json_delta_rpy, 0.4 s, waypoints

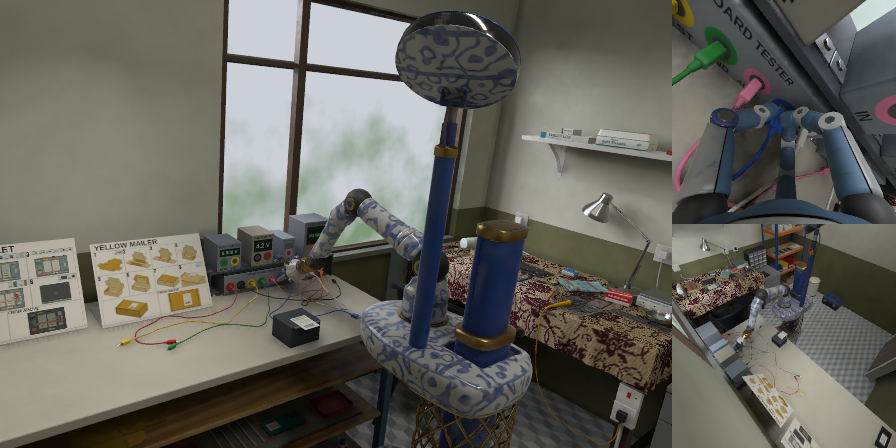R 765 66 47, 83 3 -55, 19 -95 25, 6, tips 0 -16 144, 1 2 137, -9 12 144. Base. Camera -877 1141 818, 75 -61 -26, -61 -79 9

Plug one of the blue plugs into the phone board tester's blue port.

{"arm": {"position": {"x": 5.1, "y": -0.3, "z": -2.1}, "rotation": {"roll": 0.1, "pitch": -0.3, "yaw": -0.1}, "grip": 0.00, "thumb": {"thumb_x": 0.0, "thumb_y": -0.3, "thumb_z": -0.7}, "index": {"index_x": 0.3, "index_y": 0.0, "index_z": -0.6}, "middle": {"middle_x": 0.0, "middle_y": 0.1, "middle_z": 1.1}}, "base": {"forward": 0.0, "left": 0.1, "turn_left": 0.0}}
